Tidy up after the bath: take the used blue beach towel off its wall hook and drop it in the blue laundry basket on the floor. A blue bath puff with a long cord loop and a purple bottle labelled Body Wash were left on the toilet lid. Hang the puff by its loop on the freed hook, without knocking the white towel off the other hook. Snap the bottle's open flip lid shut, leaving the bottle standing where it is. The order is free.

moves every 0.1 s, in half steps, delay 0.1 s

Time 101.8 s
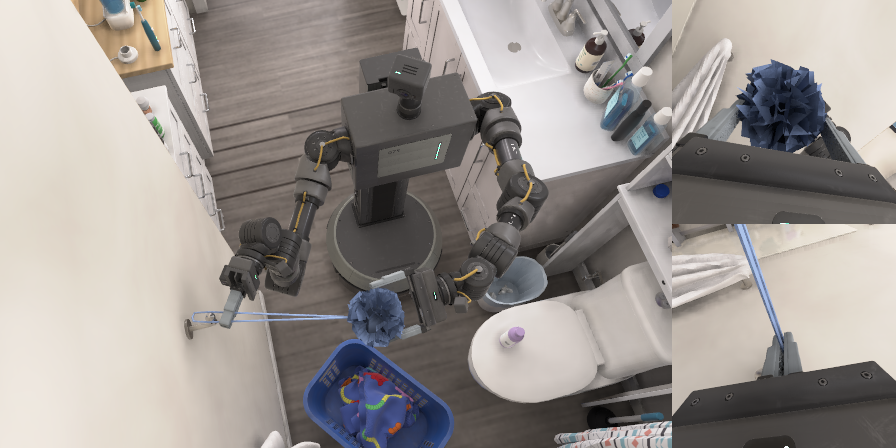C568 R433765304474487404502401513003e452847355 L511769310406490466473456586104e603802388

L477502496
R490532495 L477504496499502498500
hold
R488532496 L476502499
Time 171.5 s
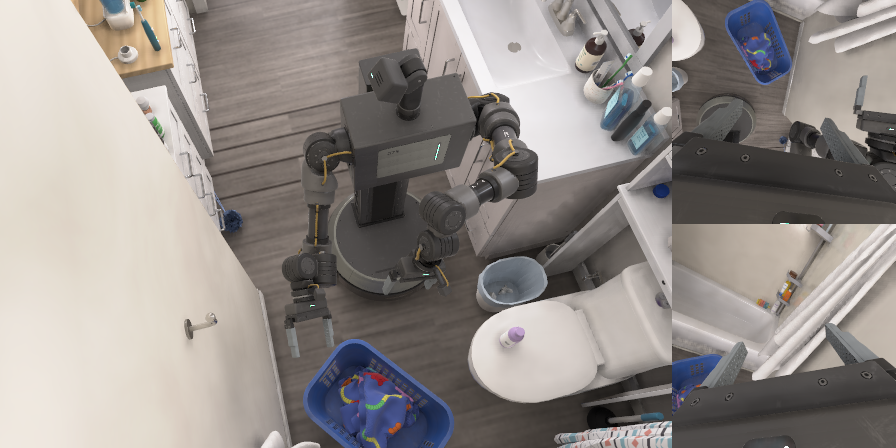C568 R473853305516532407435433466110e468904379 L533837342474594478407470481110e597784397

R501614534521492526500e478558566
R499614540521490526500e475554570
R496612543521490526500e474548571
R497586535515492520500e479534556
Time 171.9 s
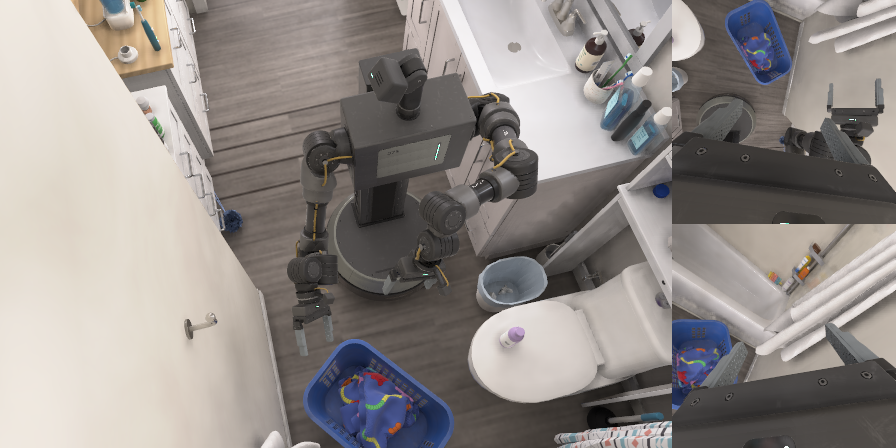C568 R473873311514546412448428454110e465912389 L533837342474594478407470481110e596784397

R498544518509496511500e488516530
R501512504503498503500e496504507
R500500500
hold
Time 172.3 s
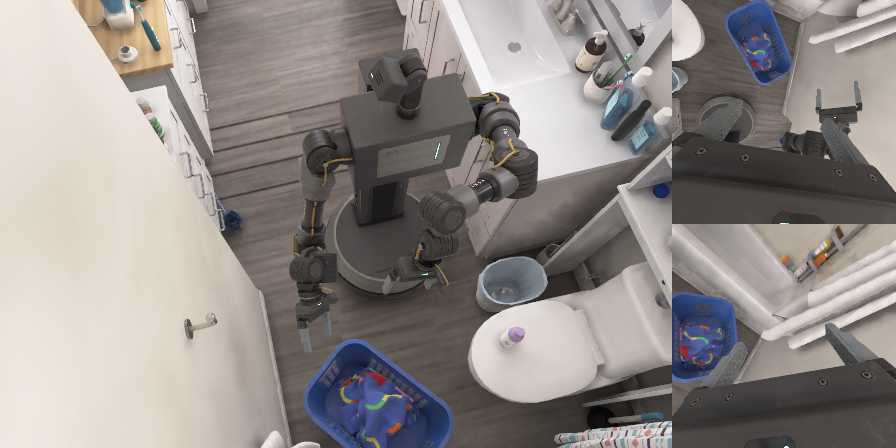C568 R473884315513553416457427447110e463917397 L533837342474594478407470481110e597784397

R499506504502500501500
R495542522509496509500
R493582540516490520500
R489602553521488526500
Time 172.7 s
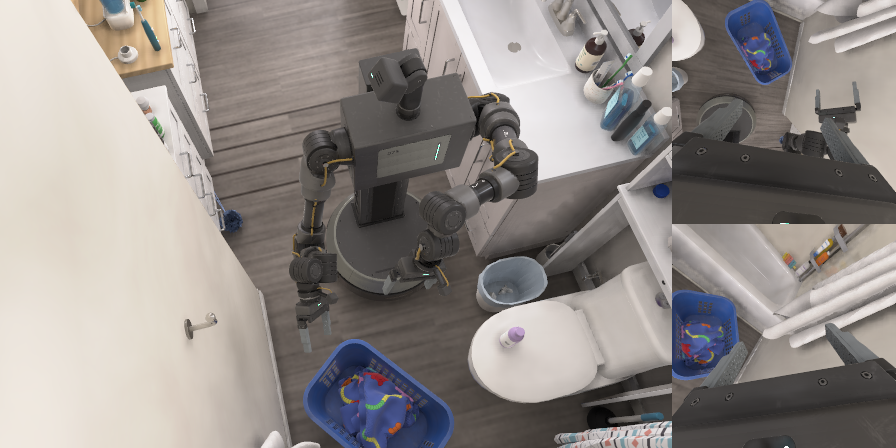C568 R473888317513556418459428445110e461918399 L533837342474594478407470481110e597784397

R485606558523488525500
R482602561523488525500
R481600563524486523500
R479598565526486523500
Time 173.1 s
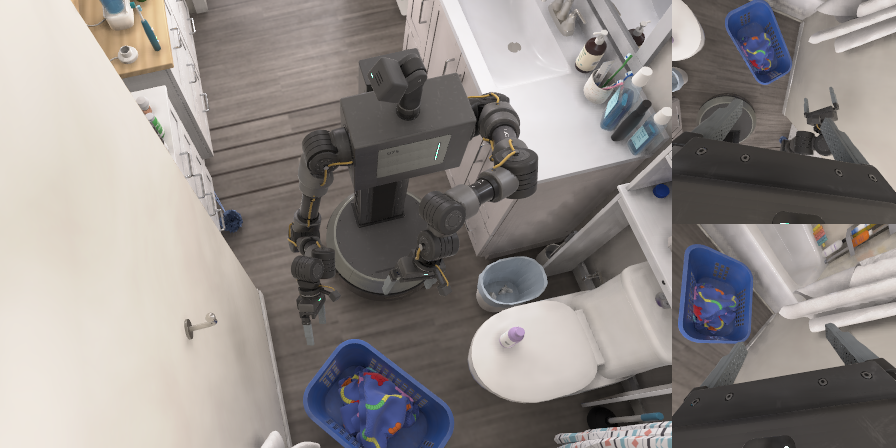C568 R470909328508570429477432431110e456924415 L533837342474594478407470481110e597784397

R475596568528486524500e458506568
R473594569528486524500e455502565
R470592572528486522500e461500565
R467590575528486522500e464496564 L500500500
